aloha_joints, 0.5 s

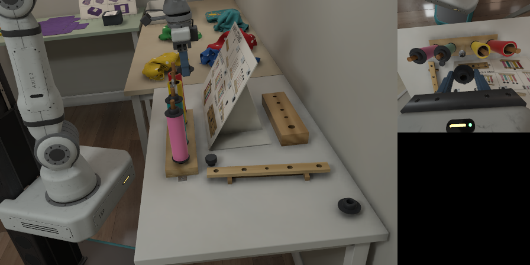R joints -35 -3 104 -1 78 14, 383 221 247, 2 -1 -100, -36 93 -1, 48. Torso joints 332. Camera 734 -673 623, -30 80 -53, 95 29 -9
[-0.607, -0.048, 1.811, -0.013, 1.370, 0.246, 0.44, 0.332]

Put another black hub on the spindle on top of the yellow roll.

[-0.781, -0.093, 1.842, -0.003, 1.388, 0.427, 0.40, 0.332]
